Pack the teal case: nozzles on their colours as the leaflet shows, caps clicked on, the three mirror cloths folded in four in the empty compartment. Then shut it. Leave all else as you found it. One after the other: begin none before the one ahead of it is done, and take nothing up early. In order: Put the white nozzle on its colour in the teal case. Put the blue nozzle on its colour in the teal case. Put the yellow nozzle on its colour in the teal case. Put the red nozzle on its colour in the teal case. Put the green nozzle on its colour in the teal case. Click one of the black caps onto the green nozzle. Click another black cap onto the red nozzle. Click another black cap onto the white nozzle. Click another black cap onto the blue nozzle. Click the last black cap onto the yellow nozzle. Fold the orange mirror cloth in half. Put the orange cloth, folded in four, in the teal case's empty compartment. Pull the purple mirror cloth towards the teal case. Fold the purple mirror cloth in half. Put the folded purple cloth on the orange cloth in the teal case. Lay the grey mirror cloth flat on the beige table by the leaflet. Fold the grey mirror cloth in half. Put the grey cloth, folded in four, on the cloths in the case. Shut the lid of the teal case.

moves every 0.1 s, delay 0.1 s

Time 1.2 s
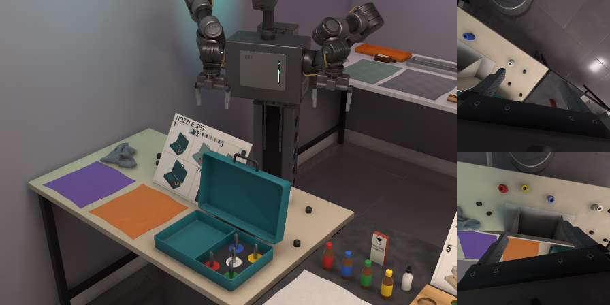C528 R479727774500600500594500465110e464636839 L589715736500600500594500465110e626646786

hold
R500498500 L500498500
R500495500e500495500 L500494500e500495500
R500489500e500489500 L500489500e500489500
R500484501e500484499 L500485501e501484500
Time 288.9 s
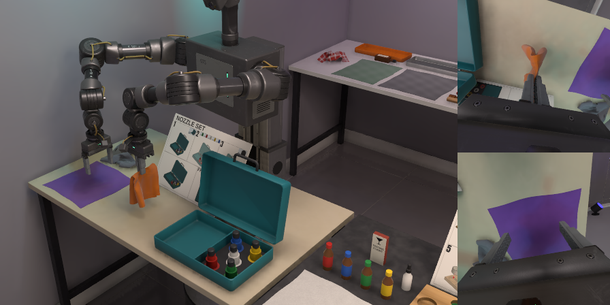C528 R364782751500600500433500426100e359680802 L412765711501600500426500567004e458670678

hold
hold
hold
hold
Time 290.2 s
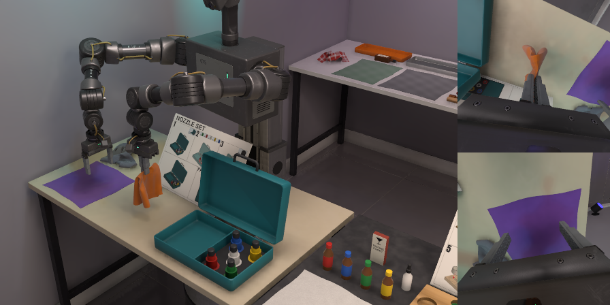C528 R364782751500600500433500426100e359680803 L417762705500600500418500557004e462669673

L518491483500487500500
L518491483499487500500
L517491483500487500500e518490486
L517491483500487500500e519486487
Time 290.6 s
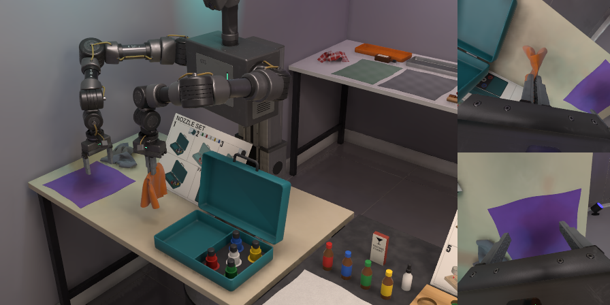C528 R364782751500600500433500426100e359680803 L425758698500600500408500540004e469667665

L519492483500487500500e519485489
L519493483500487499500e519489488
L517495486500487499500e516496489
L515497488500487499500e514498490
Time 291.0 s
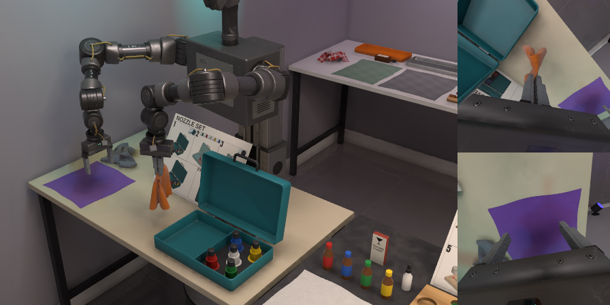C528 R364782751500600500433500426100e359680803 L433755690500600500402500519004e479661658

L513498490501487499500
L513498491501488498500
L513499491500488498500
L514499490500487499500
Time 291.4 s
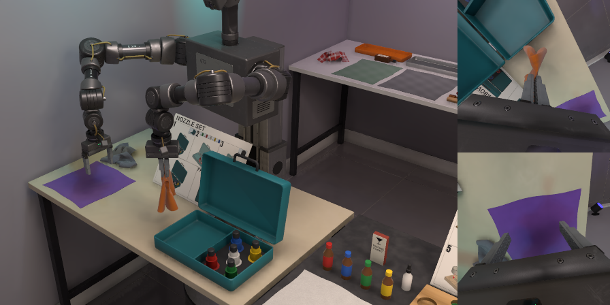C528 R364782751500600500433500426100e359680802 L438754686502600501400502503004e483661655

L514499491501487499500
L514500491501487499500
L514500491500487498500
L514500491500487498500
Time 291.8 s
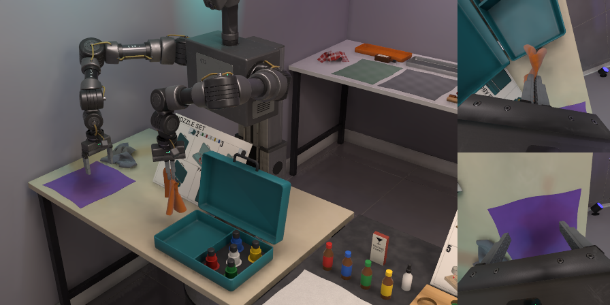C528 R364782751500600500433500426100e359680802 L444754681503600502401503483004e489662651

L514499491501488499500
L514499491501488499500
L514499490500487499500e514494496
L514500491500487498500e512489498
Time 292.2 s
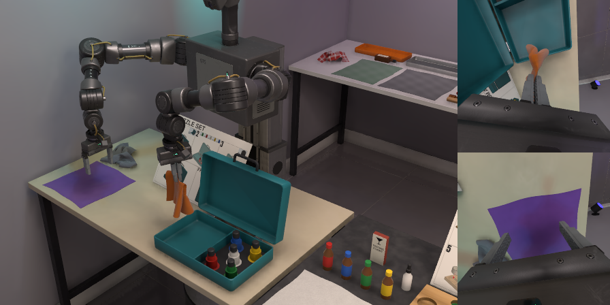C528 R364782751500600500433500426100e359680802 L449754677505600503406505465004e495663647

L512500493501487498500e512492497
L510499494501487499500
L510500494501487499500
L510500494501488499500
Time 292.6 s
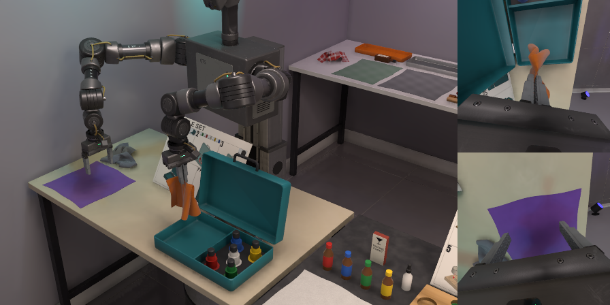C528 R364782751500600500433500426100e359680802 L454754674506600505415508448004e500660646

L515501492501489498500
L521502490501491497500
L524503488502492497500
L525505488502493497500
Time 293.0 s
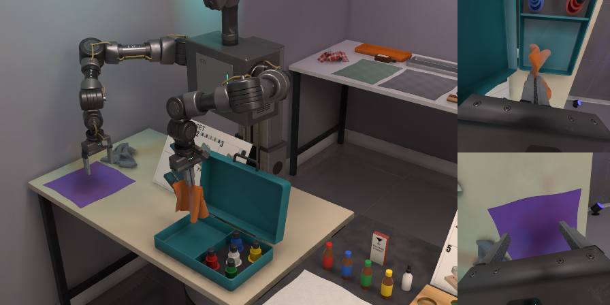C528 R364782751500600500433500426100e359680802 L461754670508599508424511436004e507661643

L526508489502492496500
L524512492503491495500
L518519496504494495500e509512495
L511523499504498496500e500513497
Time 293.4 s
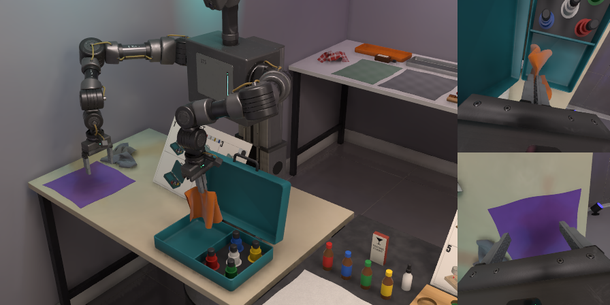C528 R364782751500600500433500426100e359680802 L472759665513598513433518428004e516665639

L507523501503500497500
L503521503503500498500
L502516503502500498500
L502511502501500498500
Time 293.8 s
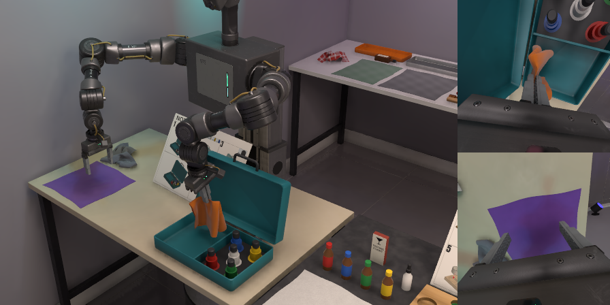C528 R364782751500600500433500426100e359680803 L474768666517597518435525428004e515671638

L501505501
hold
hold
hold
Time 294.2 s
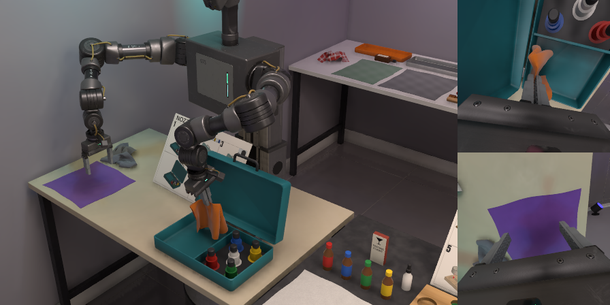C528 R364782751500600500433500426100e359680802 L475770666518597519435526429004e513673638

hold
hold
L500500500
hold
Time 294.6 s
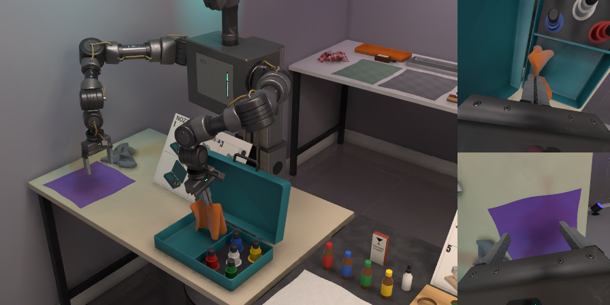C528 R364782751500600500433500426100e359680802 L475770666518597519435526429004e513673638

hold
hold
hold
hold
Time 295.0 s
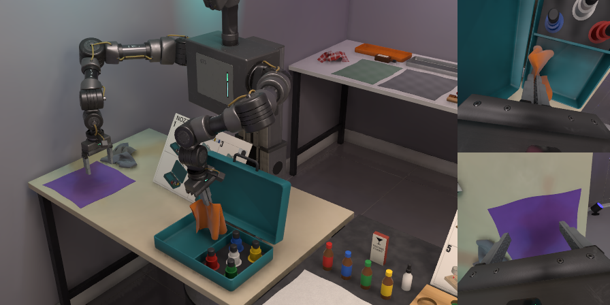C528 R364782751500600500433500426100e359680802 L475770666518597519435526429004e513673638

hold
hold
hold
hold
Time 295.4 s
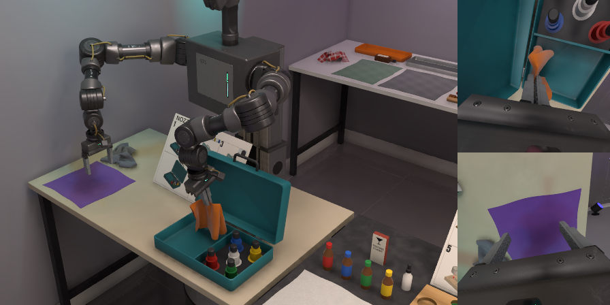C528 R364782751500600500433500426100e359680802 L475770666518597519435526429004e513673638

hold
hold
hold
hold
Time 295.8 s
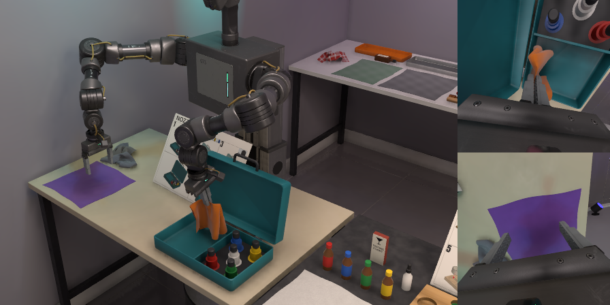C528 R364782751500600500433500426100e359680802 L475770666518597519435526429004e513673638

L500503500501500501500
L500507500
L499511498
L497512496500499501500
L494510493
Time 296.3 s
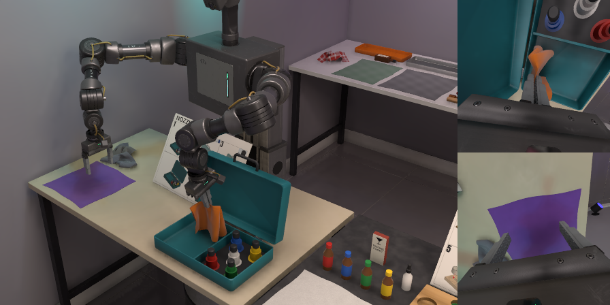C528 R364782751500600500433500426100e359680802 L474773666517597519435526429004e513675638

L492508491501500500500
L490507490501500499500
L490507489
L491508489
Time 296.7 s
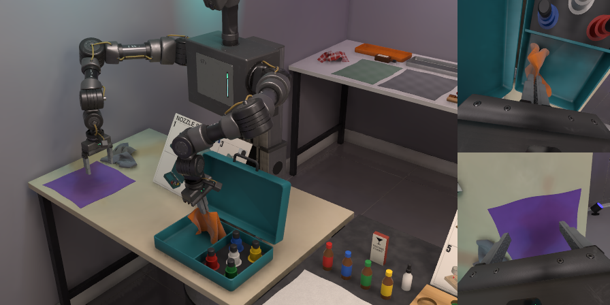C528 R364782751500600500433500426100e359680803 L470777662517596521435527429004e509679639

L492509489501500499500
L492510490
L492511491501500499500
L492511491
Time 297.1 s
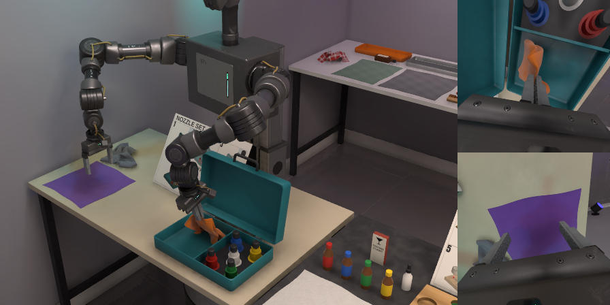C528 R364782751500600500433500426100e359680803 L467781658519596522436529429004e506681640

L492511491501500499500
L493512491
L493512492501500500500e486506505
L493512492501500500500e487505505
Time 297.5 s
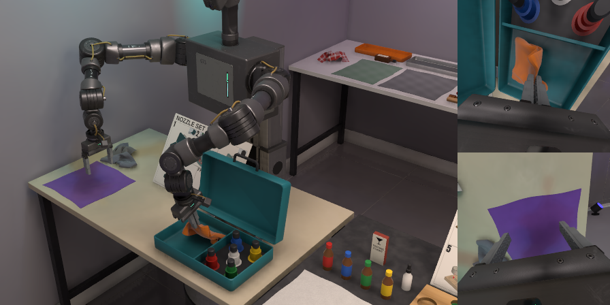C528 R364782751500600500433500426100e359680802 L464786654520595523436531429004e501685641

L493512492500500499500e486509504
L493513492500500499500e489515504
L492511492501500499500e489517505
L494512492
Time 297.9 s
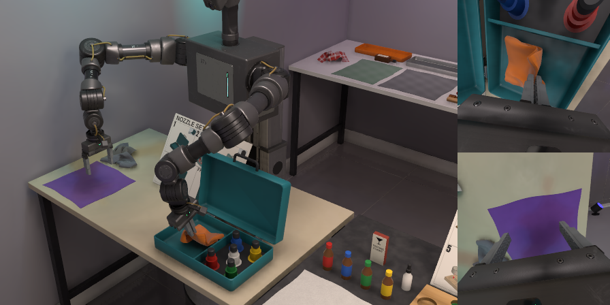C528 R364782751500600500433500426100e359680803 L460792650521595525437532430004e494691644

L494514492
L494514493500500500500
L494513494
L495512494
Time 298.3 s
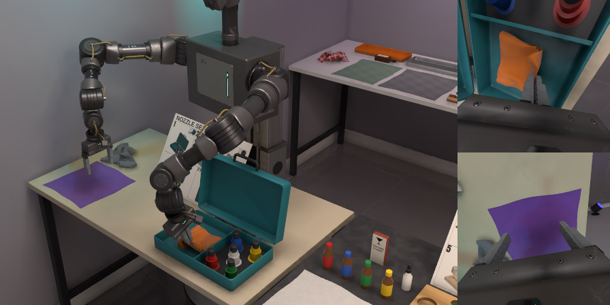C528 R364782751500600500433500426100e359680802 L457797648522594526437534430004e490695647

L496510495
L497508496
L498506497
L499503499500500500500
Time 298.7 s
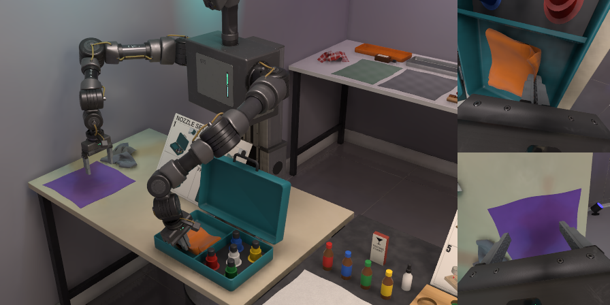C528 R364782751500600500433500426100e359680802 L455801645522594526437534430004e486699649

hold
hold
hold
L500500499498500502518
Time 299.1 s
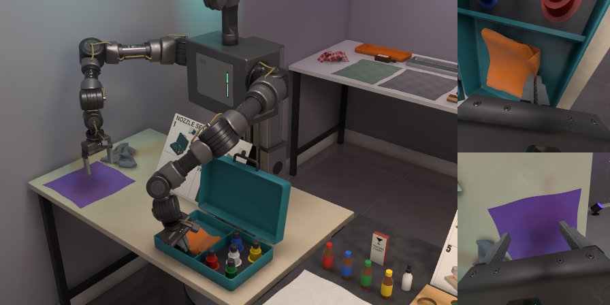C528 R364782751500600500433500426100e359680802 L455802645522594526437534430004e486700650

L499500498495500504500
L499500498494500505500
L498499498494500506500
L498498498493500506500
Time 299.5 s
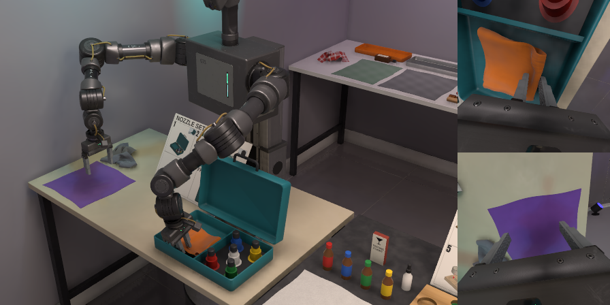C528 R364782751500600500433500426100e359680802 L455802644515597518435524428022e492698646

L498498498493500505500
L498499498494500505500
L498499499495500505500
L500499499497500503500
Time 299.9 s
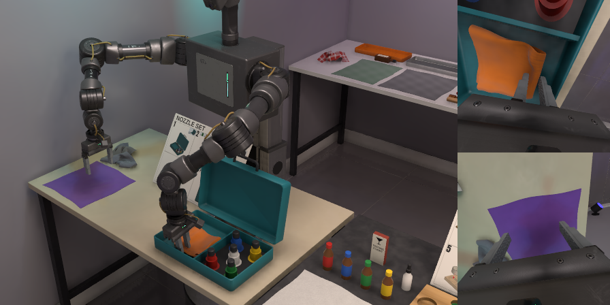C528 R364782751500600500433500426100e359680802 L454802644509599510433513427022e496696644

hold
hold
hold
L497500497497500502500
L495498495495500504500
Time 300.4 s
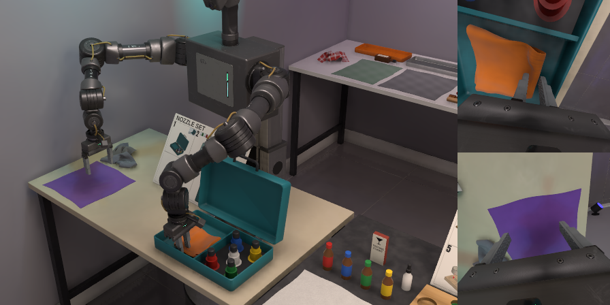C528 R364782751500600500433500426100e359680802 L454802643506599508433510426022e499696643

L497492496496500504500
L499485498497500503500
L500480500497500503500
L501478502
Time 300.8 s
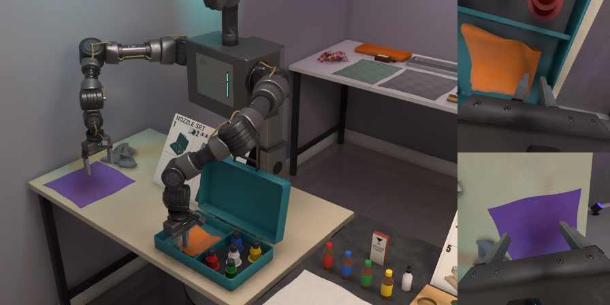C528 R364782751500600500433500426100e359680802 L452797642501600502433502426022e503692641

L502478504499501501500
L502479506499502500500
L502480508500503500500e504484499
L502480510500504500500e504484499
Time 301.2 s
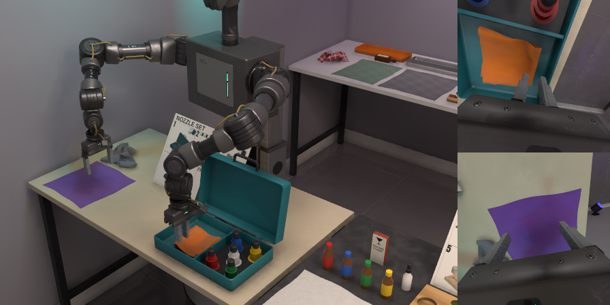C528 R364782751500600500433500426100e359680802 L453789643499600500432500427022e505687640

L503480510500504500500e505484499
L503480509500504500500
L504481509501504499500
L503480509501504499500
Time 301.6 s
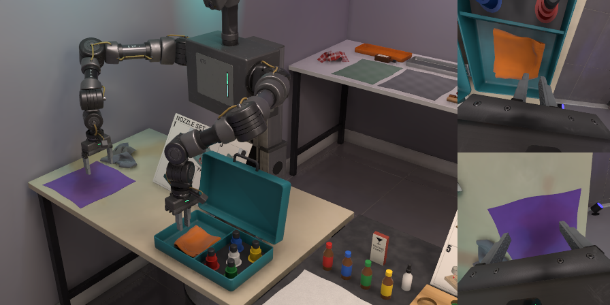C528 R364782751500600500433500426100e359680802 L454780647499600500427499431022e507680639

L503480510500504500500
L503481510500504500500
L502482509500504500500
L502485507500503500500
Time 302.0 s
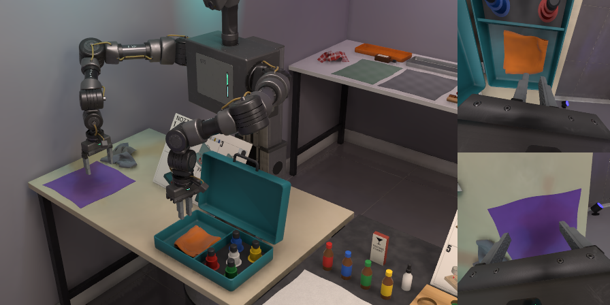C528 R364782751500600500433500426100e359680802 L456772651499600500423500436022e509675639

L502489505500502500500
L502493504
hold
hold
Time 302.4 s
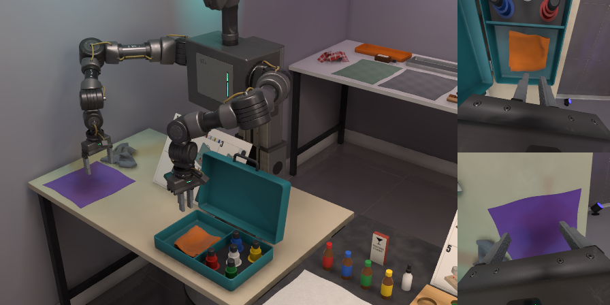C528 R364782751500600500433500426100e359680802 L457767654499600500421499438022e510672639

L500499500
L500499500500501500500
hold
hold
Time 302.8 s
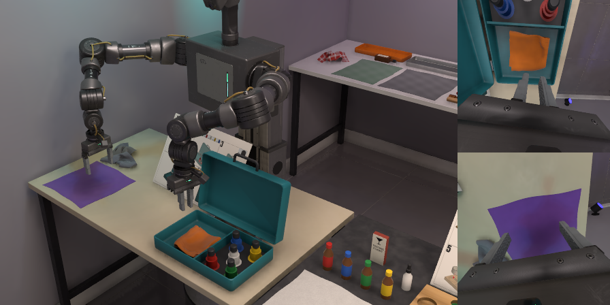C528 R364782751500600500433500426100e359680802 L457766654499600500421500439022e510671639

R501506499
R502513498
R503520497
R504525496
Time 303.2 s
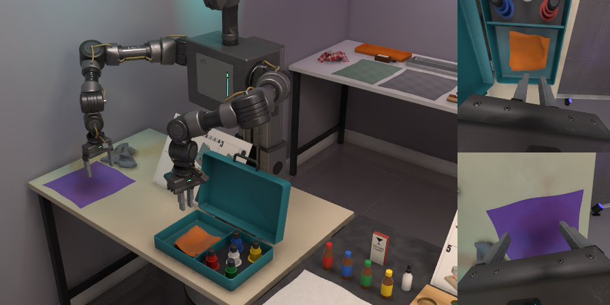C528 R365785750500600500433500426100e359682802 L457766654499600500421500439022e510671639

R504528496
R504528496
R503528497
R502527498
